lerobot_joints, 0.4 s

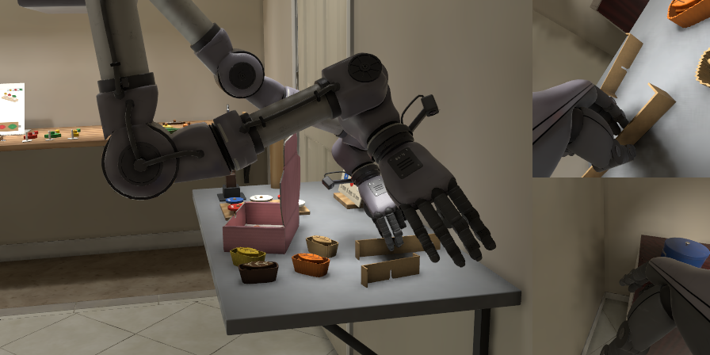R joints 0 2 112 141 87 -80, 479 -304 990, 50 -7 -86, -11 -99 2, 96, tips 15 -12 123, 26 105 124, 5 106 125, -16 106 122, -40 102 103. L joints 35 4 34 48 -60 -120, 572 201 811, 34 0 -94, -1 100 0, 22, tips 15 -28 125, 22 -65 125, 5 -65 125, -11 -40 67, -27 -38 60. Torso joints 624. Base. Camera 93 -1047 1247, 16 96 -21, 98 -17 -3
{"right_j1.pos": -0.3, "right_j2.pos": 2.0, "right_j3.pos": 112.1, "right_j4.pos": 140.9, "right_j5.pos": 87.4, "right_j6.pos": -79.8, "right_grip.pos": 100, "right_thumb_x.pos": 15.0, "right_thumb_y.pos": -12.0, "right_thumb_z.pos": 123.1, "right_index_x.pos": 25.9, "right_index_y.pos": 105.4, "right_index_z.pos": 124.4, "right_middle_x.pos": 5.0, "right_middle_y.pos": 106.3, "right_middle_z.pos": 125.3, "right_ring_x.pos": -16.1, "right_ring_y.pos": 106.2, "right_ring_z.pos": 121.7, "right_little_x.pos": -39.7, "right_little_y.pos": 102.0, "right_little_z.pos": 103.2, "left_j1.pos": 34.5, "left_j2.pos": 3.7, "left_j3.pos": 34.3, "left_j4.pos": 48.4, "left_j5.pos": -60.0, "left_j6.pos": -119.9, "left_grip.pos": 23, "left_thumb_x.pos": 15.2, "left_thumb_y.pos": -28.2, "left_thumb_z.pos": 124.5, "left_index_x.pos": 22.1, "left_index_y.pos": -65.1, "left_index_z.pos": 125.3, "left_middle_x.pos": 5.0, "left_middle_y.pos": -65.3, "left_middle_z.pos": 125.2, "left_ring_x.pos": -11.3, "left_ring_y.pos": -39.9, "left_ring_z.pos": 66.6, "left_little_x.pos": -27.0, "left_little_y.pos": -37.5, "left_little_z.pos": 59.9, "t1.pos": 623.5, "forward.pos": 0.0, "left.pos": 0.0, "turn_left.pos": 0.0}

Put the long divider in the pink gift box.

{"right_j1.pos": -0.3, "right_j2.pos": 2.0, "right_j3.pos": 112.1, "right_j4.pos": 140.9, "right_j5.pos": 87.4, "right_j6.pos": -79.8, "right_grip.pos": 100, "right_thumb_x.pos": 15.0, "right_thumb_y.pos": -12.0, "right_thumb_z.pos": 123.1, "right_index_x.pos": 25.9, "right_index_y.pos": 105.4, "right_index_z.pos": 124.4, "right_middle_x.pos": 5.0, "right_middle_y.pos": 106.3, "right_middle_z.pos": 125.3, "right_ring_x.pos": -16.1, "right_ring_y.pos": 106.2, "right_ring_z.pos": 121.8, "right_little_x.pos": -39.7, "right_little_y.pos": 102.0, "right_little_z.pos": 103.2, "left_j1.pos": 34.5, "left_j2.pos": 3.7, "left_j3.pos": 34.3, "left_j4.pos": 48.4, "left_j5.pos": -60.1, "left_j6.pos": -119.9, "left_grip.pos": 11, "left_thumb_x.pos": 15.2, "left_thumb_y.pos": -34.2, "left_thumb_z.pos": 124.5, "left_index_x.pos": 22.1, "left_index_y.pos": -60.1, "left_index_z.pos": 125.3, "left_middle_x.pos": 5.0, "left_middle_y.pos": -59.4, "left_middle_z.pos": 125.3, "left_ring_x.pos": -11.2, "left_ring_y.pos": -40.2, "left_ring_z.pos": 66.0, "left_little_x.pos": -27.0, "left_little_y.pos": -37.5, "left_little_z.pos": 60.0, "t1.pos": 623.5, "forward.pos": 0.0, "left.pos": 0.1, "turn_left.pos": 0.0}
